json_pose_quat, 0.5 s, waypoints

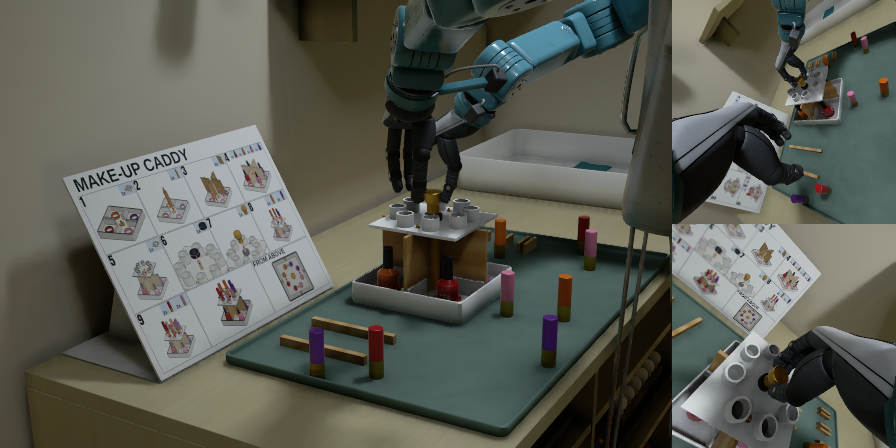R 458 0 177, 0 1 -100, 100 -5 0, 22, tips 14 27 124, 25 63 126, 6 63 125. L 357 260 259, 0 0 -100, -71 71 0, 42, tips 15 -18 124, 23 -75 126, 6 -75 125. Base. Camera -209 1301 562, 52 -80 -28, -84 -54 -2
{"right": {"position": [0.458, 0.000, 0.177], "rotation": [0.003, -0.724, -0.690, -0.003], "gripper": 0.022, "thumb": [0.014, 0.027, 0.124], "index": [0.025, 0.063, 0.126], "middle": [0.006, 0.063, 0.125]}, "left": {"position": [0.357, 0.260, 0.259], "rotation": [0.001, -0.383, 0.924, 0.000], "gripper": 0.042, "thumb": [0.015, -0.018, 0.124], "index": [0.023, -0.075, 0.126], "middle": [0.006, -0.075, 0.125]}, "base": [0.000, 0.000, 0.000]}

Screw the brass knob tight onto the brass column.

{"right": {"position": [0.456, 0.002, 0.175], "rotation": [0.000, -0.976, -0.219, 0.002], "gripper": 0.007, "thumb": [0.019, 0.041, 0.120], "index": [0.023, 0.054, 0.123], "middle": [0.006, 0.057, 0.122]}, "left": {"thumb": [0.015, -0.019, 0.124]}}
